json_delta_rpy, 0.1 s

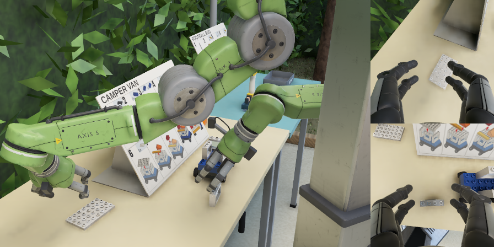R 259 145 78, 37 38 -85, 71 -70 0, 78, tips 18 -47 147, 18 47 147, -18 47 147, -18 -47 147. L 321 500 95, 56 -31 -77, -48 -88 1, 60, tips 18 38 147, 18 -38 147, -18 -38 147, -18 38 147. Base. Camera -550 600 629, 83 -39 -40, -42 -91 0

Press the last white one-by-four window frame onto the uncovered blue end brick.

{"right": {"position": {"x": -0.7, "y": -0.7, "z": -4.6}, "rotation": {"roll": -0.1, "pitch": 0.1, "yaw": 0.6}}, "left": {"grip": 0.48}}
